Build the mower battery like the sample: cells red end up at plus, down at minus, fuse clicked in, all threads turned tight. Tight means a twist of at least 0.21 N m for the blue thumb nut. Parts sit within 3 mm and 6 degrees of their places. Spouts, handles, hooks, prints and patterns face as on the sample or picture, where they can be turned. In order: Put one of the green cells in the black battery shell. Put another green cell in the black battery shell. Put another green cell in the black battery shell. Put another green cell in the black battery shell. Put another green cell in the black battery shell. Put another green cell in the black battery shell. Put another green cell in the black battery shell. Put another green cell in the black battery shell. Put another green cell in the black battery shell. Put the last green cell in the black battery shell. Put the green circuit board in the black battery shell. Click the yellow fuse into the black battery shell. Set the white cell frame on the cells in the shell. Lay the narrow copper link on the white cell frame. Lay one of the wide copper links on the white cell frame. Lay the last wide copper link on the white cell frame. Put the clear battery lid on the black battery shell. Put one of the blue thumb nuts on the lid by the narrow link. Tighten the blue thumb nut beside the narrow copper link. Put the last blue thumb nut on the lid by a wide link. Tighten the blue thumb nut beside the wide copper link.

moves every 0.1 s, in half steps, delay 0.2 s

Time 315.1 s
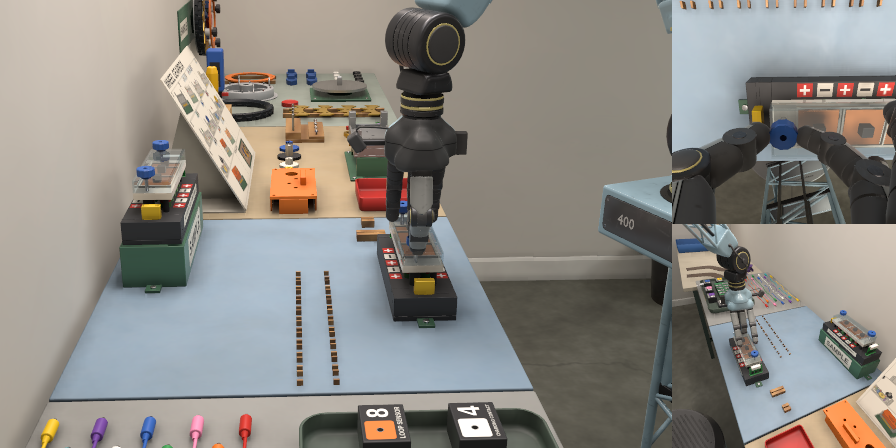C520 R528611536499600500502500600023t500475675i530598676m500522678r470595676e601459572

Rt500499500m500501500
Rt500498500
Rm500501500
R500500500500496500500
R500498500500472500500i500505497m500502500r500505497
R500496500500446500500i500515491r500516492e498508527
R498498500500426500500i500516490m500502500r500517491
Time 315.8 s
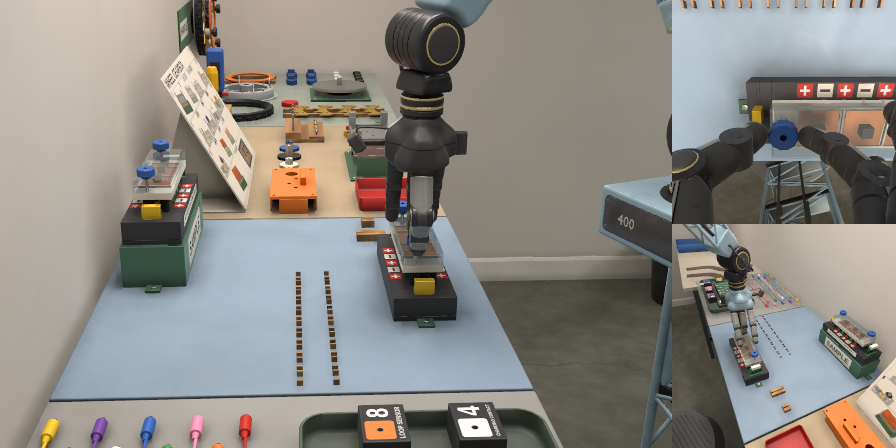C520 R528611536499600500499500600028t500472675i530598675m500524678r470595676e601459572

R498500500500418500500i500516489r500520487e491516549
R500500498500414500500t500499500i500514490r500514490
R500498500500414500500i500511492r500511491e490522556
R500498500500416500500r500506495
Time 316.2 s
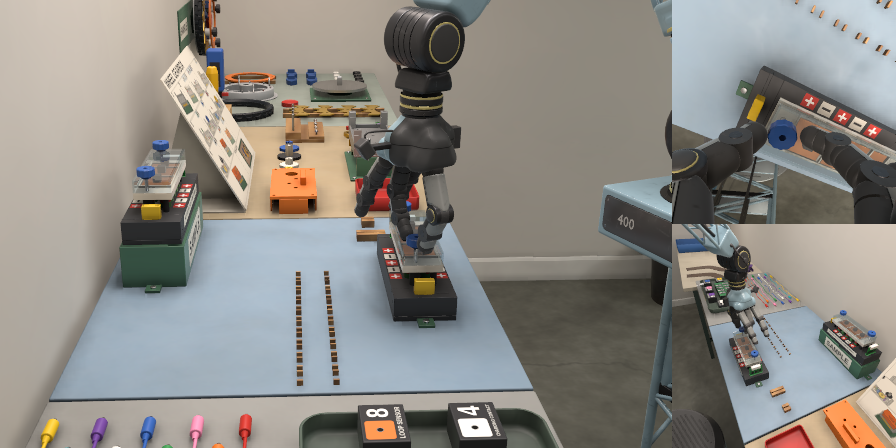C520 R528610536499600500450500586031t500472675i530615665m500526678r470615665e600461579

R500500500500416500500i500503497m500501500r500502498e486530563
R500500498500416500500r500505496
R500500500500416500500i500503497e482538566
R500500500500416500500i500504496
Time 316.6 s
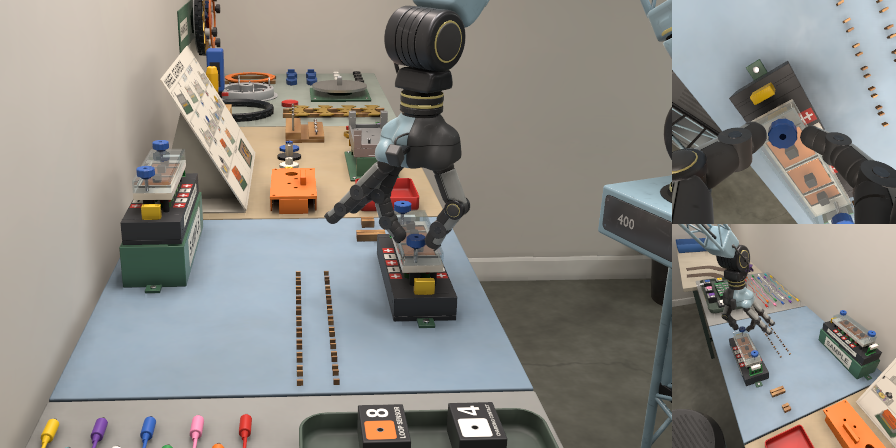C520 R528610536499600500410499543032t500471675i530622659m500526678r470620661e598466590

R500500500500416500500r500501499e482544564
R500500498502414500500i500505496
R500500498502416500500e477550561
R502500498500416500500i500503497
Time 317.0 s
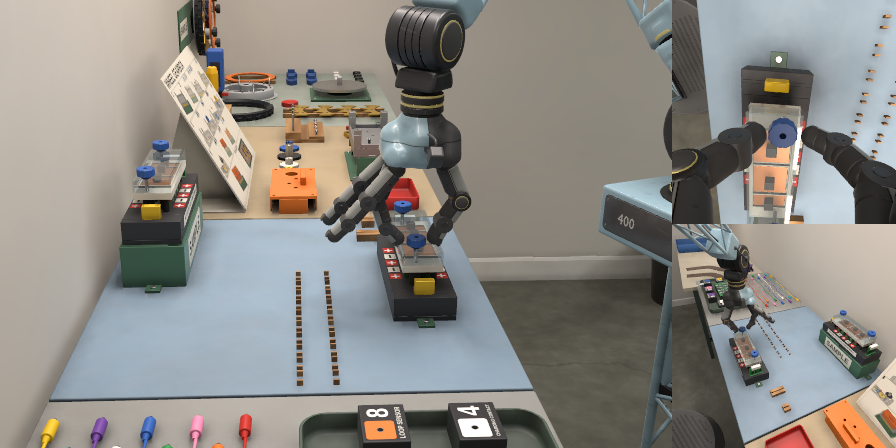C520 R528610536499600500401499485032t500471675i530621660m500527678r470625657e595473603

R502500500500416498500
R500500500500414498500e477554552
R500500498502416500500e477556551
R500502500500416500500
